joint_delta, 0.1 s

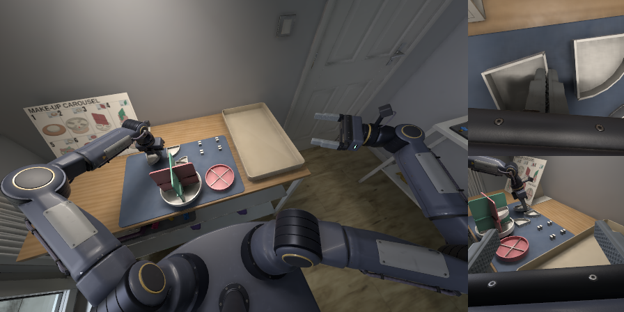R joints -55 -60 -67 101 4 71 98, 324 -405 323, 62 78 -13, 79 -61 6, 110. L joints 24 62 46 72 112 -62 21, 634 200 39, 20 -5 -98, -22 -98 0, 1. Torso joints 485. Base. Camera 43 -23 689, 56 -18 -81, -30 -95 0

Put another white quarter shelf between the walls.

R500500501500500500500500 L501456520532518475513499 B500500500
